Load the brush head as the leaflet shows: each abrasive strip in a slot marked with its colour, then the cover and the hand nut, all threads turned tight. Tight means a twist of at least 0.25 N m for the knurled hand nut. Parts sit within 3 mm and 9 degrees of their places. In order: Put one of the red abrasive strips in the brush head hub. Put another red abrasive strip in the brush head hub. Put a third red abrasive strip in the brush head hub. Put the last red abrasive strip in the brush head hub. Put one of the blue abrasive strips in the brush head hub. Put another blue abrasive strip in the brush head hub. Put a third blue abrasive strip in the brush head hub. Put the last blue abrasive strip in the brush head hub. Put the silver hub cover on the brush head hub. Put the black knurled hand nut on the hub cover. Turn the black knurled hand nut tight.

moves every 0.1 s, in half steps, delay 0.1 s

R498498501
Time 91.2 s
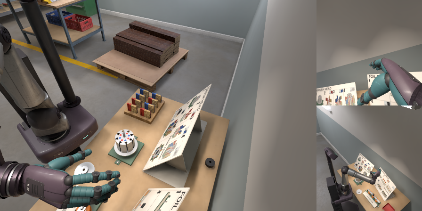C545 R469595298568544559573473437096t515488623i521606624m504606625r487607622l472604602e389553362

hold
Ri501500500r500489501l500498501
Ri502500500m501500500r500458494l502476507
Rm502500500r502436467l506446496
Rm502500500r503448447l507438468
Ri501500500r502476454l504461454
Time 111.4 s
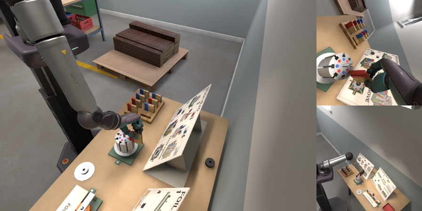C545 R481652359545588482541499591007t515536625i523558626m506557625r490543556l478542551e421528370

hold
hold
hold
R498510501
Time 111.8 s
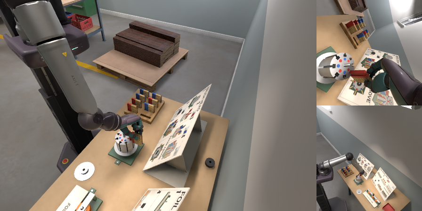C545 R481653359544588482541499591007t515536625i523558626m506557625r490543556l478542551e421528369

R498522501
R498540501
R498554501
R496560502
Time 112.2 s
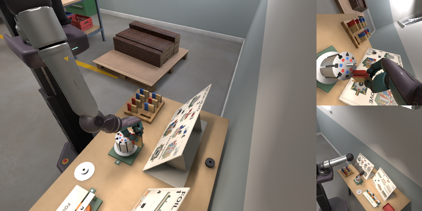C545 R481658359544588482541499591007t515536625i523558626m506557625r490543556l478542551e422531369

R498556501
R498544501
R499532503t501517494i499491497m499492496
R499520503t500506498i500497499m500497499
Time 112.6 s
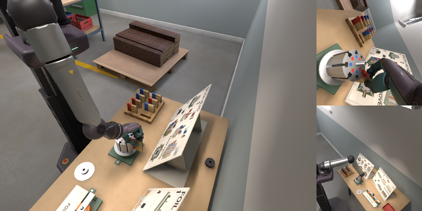C545 R481667359544588482541498591007t515536625i524558626m506558625r490543556l478542551e423540366

R498510501t500499500i500501500m500501500
R498504501t500497500i500503500m500503500
Rt500495500i500505500m500505500e496506495
Rt500493500i500507500m500507500r500500503l500498504
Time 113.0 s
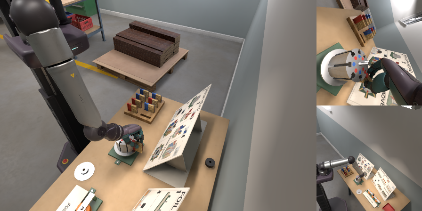C545 R482669359545588482541499591013t515533625i524561626m506561626r490543556l478542551e424542366

Rt500495500i500505500m500505500r500499504l500499503
Rm500502500r500497505l501498506
Rr500498506
R496490502t500501500l500500503
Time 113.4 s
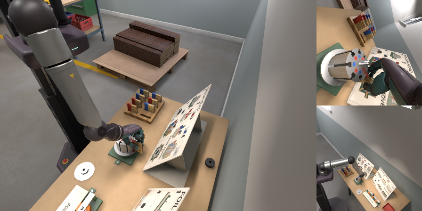C545 R481669359545588482541499591023t515528625i524565626m506565626r490540562l479539556e423542365

R496474502i500499500r500500504l500500502
R496446506501500502500l500500502
R495416518502500504500
R493408546504500509500
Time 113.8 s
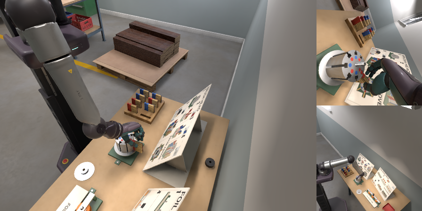C545 R481664359544588482541499591021t515529625i524565626m506565626r490540565l478539559e423539366

R487426582508500516500
R484456613511500522500e521432552
R480480628512500525500
R479494635513500527500
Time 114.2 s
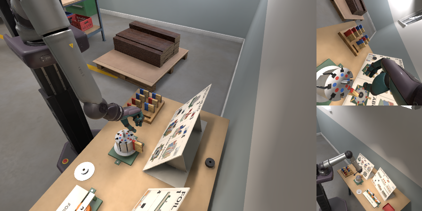C545 R479653373536592485541498591021t515529625i524565626m506565626r490540566l478539559e424524374

R477500636511502528500
R478500638511502528500
R478500638511500528500
R478502638514500529500
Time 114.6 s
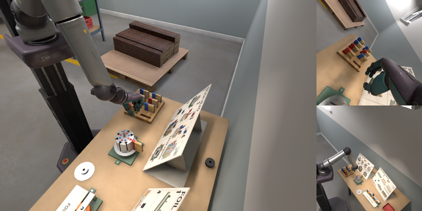C545 R475653395521597491542499591021t515529625i524565626m506565626r490540566l478539559e430519383

R477506636514500529500e543496557
R478524624512500525500
R482552604508500521500
R486570576507500514500
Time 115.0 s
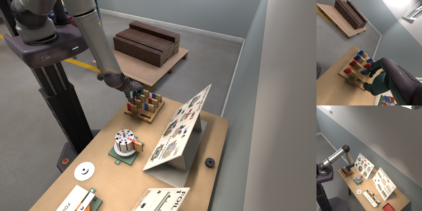C545 R471655417506600498542499591021t515529625i524565626m506565626r490540566l478539559e437518392

R490570543504500509500
R494550519
R495528504
R496510502
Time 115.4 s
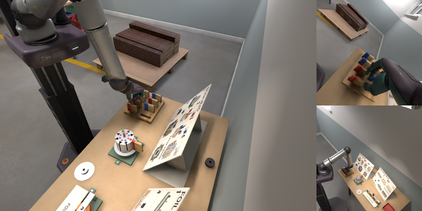C545 R470666425500600501542500591021t515529625i524565626m506565626r490540566l478539559e444528393

hold
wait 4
R496498497
hold
hold
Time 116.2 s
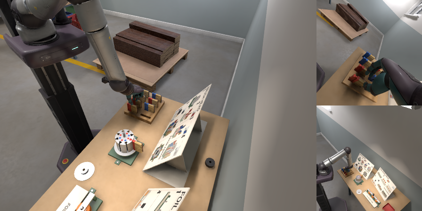C545 R470667425500600501542499591021t515529625i524565626m506565626r490540566l478539559e444529393

hold
hold
R497508499
R497518499
R497534499
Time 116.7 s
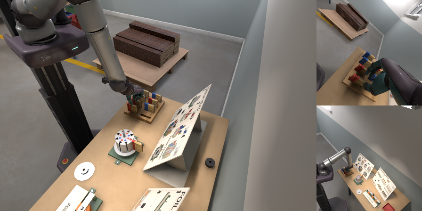C545 R470668424500600501542499591021t515529625i524565626m506565626r490540566l478539559e444530393

R498544501498502501500t500506500i500494500m500494500
R498544501
R498536501t500506500i500494500m500494500
R497522499t500506500i500493500m500494500
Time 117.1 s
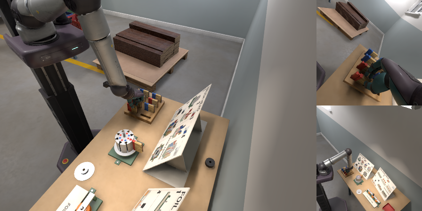C545 R470675425499600500543500590011t515534625i524559626m506559626r490540566l478539559e446537391

Rt500501500i500498500m500497500
R497504499t501509497i499495498m500496498
Rt502518493i498493496m500494496r500500497l501500498
Rt503524490i497490495m499491494
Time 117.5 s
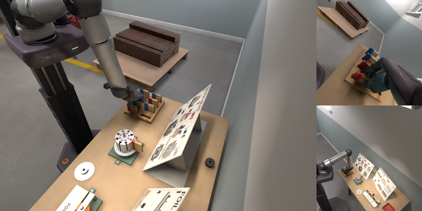C545 R470676424500600500543500590008t515534625i524557626m506558626r490540566l478539559e446538391

Rt503522491m499491495r500500497l501500497
Ri498488496m499489495r500500497
Rr500500497l500500498
Rr500500497l500500498
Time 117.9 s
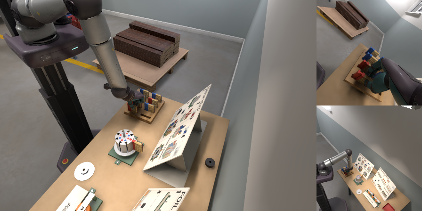C545 R470676424500600500543500590007t515536624i524558625m506558625r490540562l479539556e446538391

hold
R496490500t502521492r500501497l500501498
R496474500
R497444499e482446504
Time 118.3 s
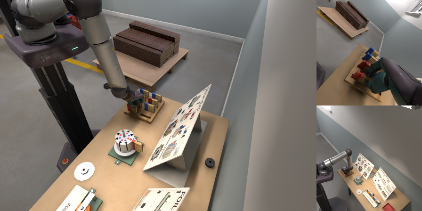C545 R470675425500600500543500590007t515536624i524557626m506558625r490541558l479540553e446537391

R497408499m499490496r499501498l500501498e476416519
R495384494501508497500e461394521
R491374487502524499500e444382518
R486390476502542499500m500490495r500502499l500501499
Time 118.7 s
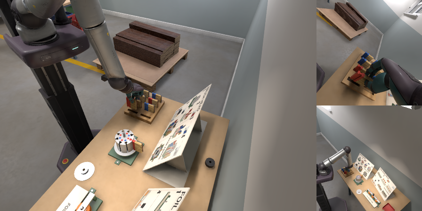C545 R470659424500600500547500588007t514536624i524557626m506558625r490541556l478541551e440521394

R482416467500558500500
R479446461500568500500
R478466460501574502500e446466471
R478480460503576501500e469476491
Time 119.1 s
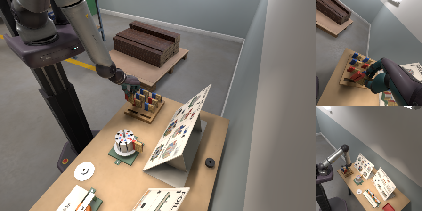C545 R468648419501600500571499570007t514536624i524557625m507558625r490543556l478542551e431512391

R478488460502576499500
R478492455500576500500
R480494454497576499500
R480496454497576499500
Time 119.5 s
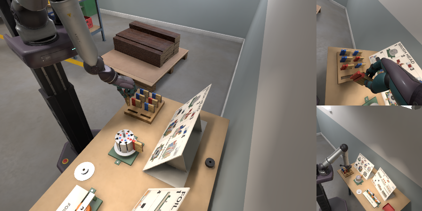C545 R464646412501600502594499534007t514536624i524557625m507558625r490543556l478542551e427508391

R480496454497576499500
R478496455500576500500
R479496457500576500500
R479496457500576500500
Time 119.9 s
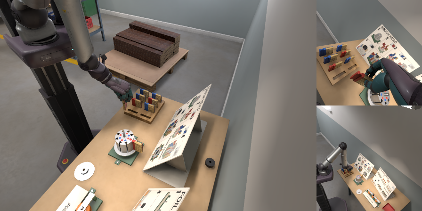C545 R461645405501600501600499491007t514536624i524557625m507558625r490543556l478542551e431506397

R479498457499576498500t504521492
R479496457497576499500
R480498459499578498500
R480496459500578500500
